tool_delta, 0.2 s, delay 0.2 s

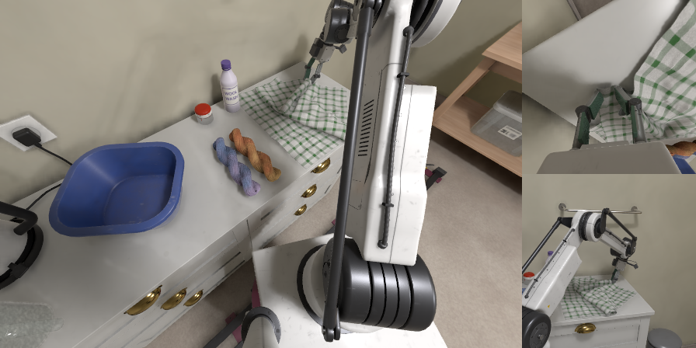R 213 551 825, -25 96 -12, 42 0 -91, 24. Camera 1386, 0 86 52, 100 0 0

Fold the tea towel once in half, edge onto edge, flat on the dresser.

R500496501500500500485
